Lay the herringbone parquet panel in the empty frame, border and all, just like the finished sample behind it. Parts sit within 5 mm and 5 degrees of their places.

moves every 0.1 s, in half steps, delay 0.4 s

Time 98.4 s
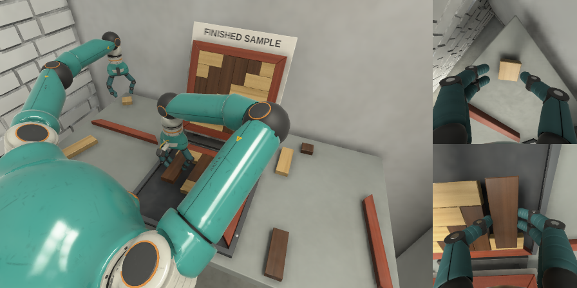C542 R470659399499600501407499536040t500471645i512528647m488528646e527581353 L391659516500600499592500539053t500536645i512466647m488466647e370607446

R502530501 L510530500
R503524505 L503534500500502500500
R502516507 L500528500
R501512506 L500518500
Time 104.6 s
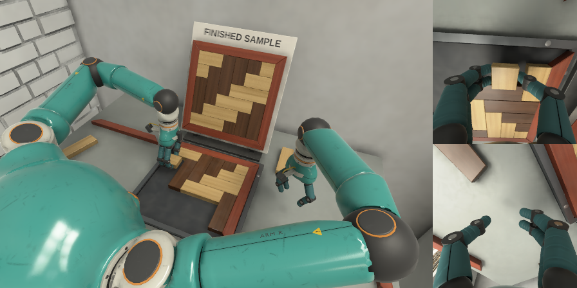C542 R560655368500600500445500584049t500467645i512533647m488532646e556585294 L466663411499600501534499594039t500528645i512472647m488472647e402603447

L501502498
hold
hold
L500498500t500489497i500508498m500508498
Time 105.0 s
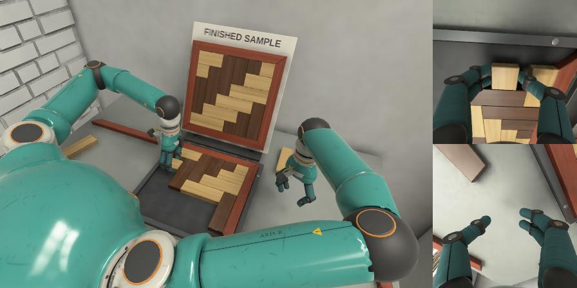C542 R560655368500600500445500584049t500467645i512533647m488532646e556585294 L467667410499600501534499594040t500529645i512472647m488472646e403605447

L500496500503500500500t500496499i500503499m500503499
L500492497512500495500t500501500i500499500m500499500
L498488496522500489500t500502500i500498500m500498500
L497486495526500488500t500503500i500497500m500497500
L500488497526500488500i500497500
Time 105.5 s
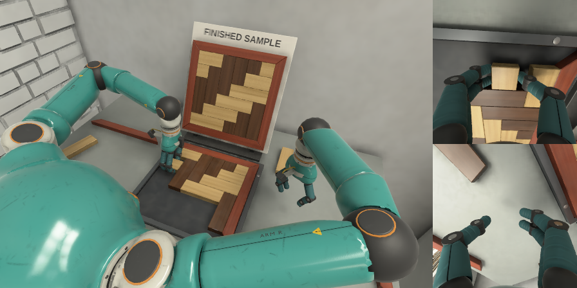C542 R560654368500600500445500584049t500467645i512533647m488532646e556585294 L467667410499600501534499594040t500529645i512472647m488472646e404605447

L503494505519500493500t500502500m500498500
L506498515
L507502519503500500500
L508504522t500501500
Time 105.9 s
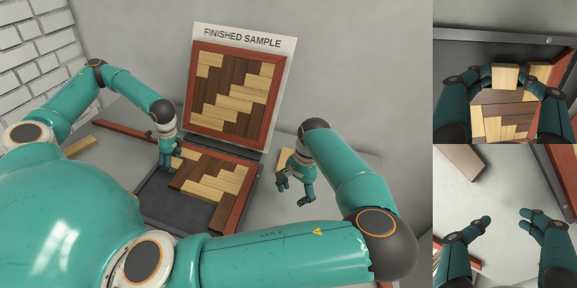C542 R560654368500600500445500584049t500467645i512533647m488532646e556585294 L467665410505599515534484593044t500531645i512470647m488470647e405603446

L509504520
L507502516
hold
L502500504
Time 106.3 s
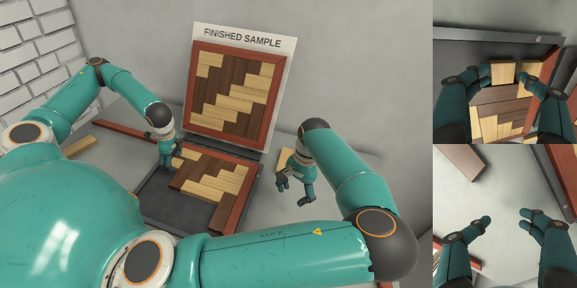C542 R560655368500600500445500584049t500467645i512533647m488532646e556585294 L468664412509597523533475591048t500533645i512468647m488468646e406602446

hold
hold
L500494497497500500500i500502500m500502500
L497486495493500502500
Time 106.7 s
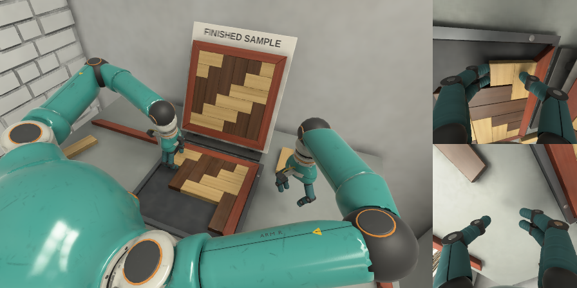C542 R560654368500600500445500584049t500467645i512533647m488532646e556585294 L469665415509597523533475591050t500533645i512467647m488467647e405602446

L498468499488500505500
L502454504480500509500e484478500
L503456505474500510500e486478499
L503470505475500508500e490490500
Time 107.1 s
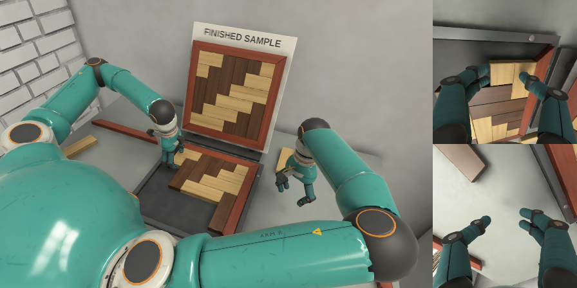C542 R560655368500600500445500584049t500467645i512533647m488532646e556585294 L469664415508597522533476591049t500533645i512467647m488467647e405602446

L502486504482500506500
L502494504491500505500
hold
hold
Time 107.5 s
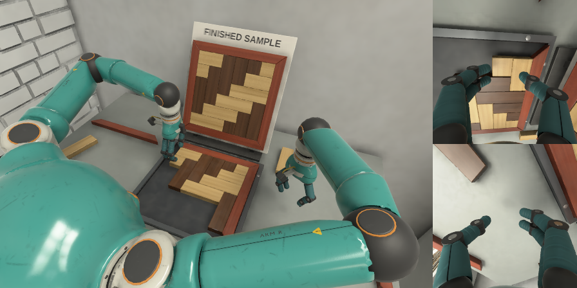C542 R560654368500600500445500584049t500467645i512533647m488532646e556584294 L469655415503600507534493594049t500533645i512468647m488468647e402598446

hold
B500499501
B499496505
B499491512
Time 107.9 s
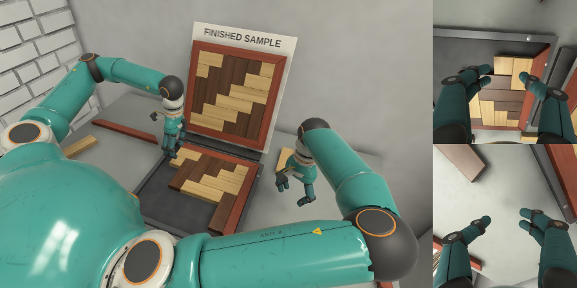C542 R560654368500600500445500584049t500467645i512533647m488532646e556585294 L470654416500600500534500594049t500533645i512468647m488468647e402599446

B498486518
B498482523
B497478529
B497475534
B496471538
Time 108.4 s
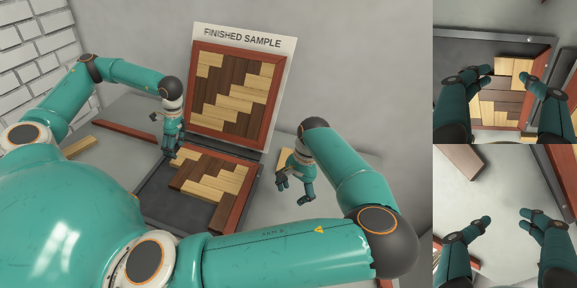C542 R560654369501600500444500583049t500467645i512533647m488532646e558585295 L469654416500600500532500595049t500533645i512468647m488468647e401599444

B496468541
B496465545
B496464547
B496463549
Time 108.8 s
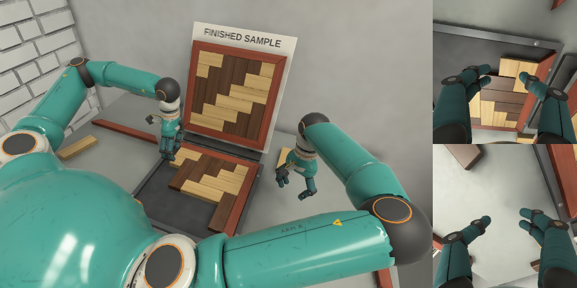C542 R561654374500600500437500578049t500467645i512533647m488532646e565585300 L467654413500600500524500597049t500533645i512468647m488468647e397599436

B496463550
B496462551
B496462551
B496463549
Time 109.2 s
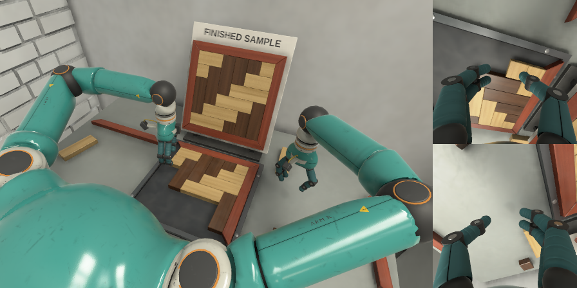C542 R563654381500600500428500569049t500467645i512533647m488532646e577584309 L464654407500600500512499599049t500533645i512468647m488468647e392599421

B496464547
B496466544
B497469540
B497472537
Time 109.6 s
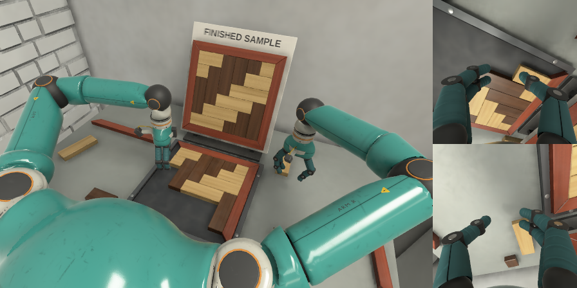C542 R563654391500600500417500556049t500467645i512533647m488532646e590584324 L462654401500600501495499600049t500533645i512468647m488468647e387599400

B497476532
B497480528
B498484522
B498488516
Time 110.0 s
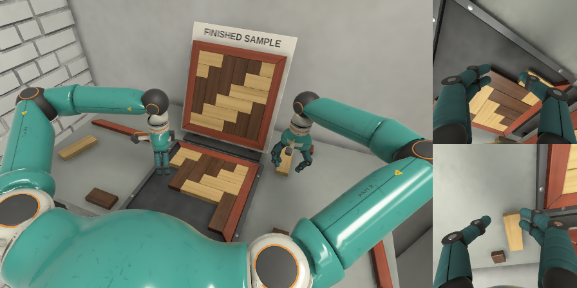C542 R563654398500600500411500546049t500467645i512533647m488532646e596585333 L461654396500600501483499599049t500533645i512468647m488468647e387599389

B499492510
hold
hold
hold
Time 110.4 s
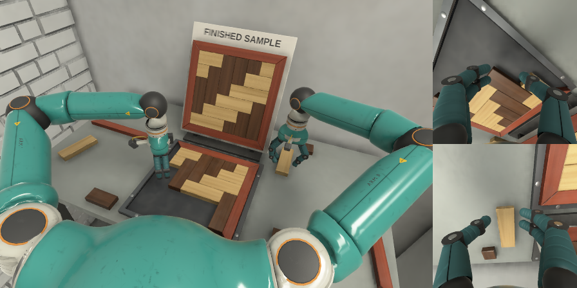C542 R562654404500600500408500538049t500467645i512533647m488532646e601585341 L460654392500600501475499597049t500533645i512468647m488468647e387599379

R503500505t500497500i500502500m500502500 L494500498500502500500t500502500i500498500m500498500
R508504512 L485500493500506500500
R511514525 L457500483500516500500
R514524533 L428500474500526500500
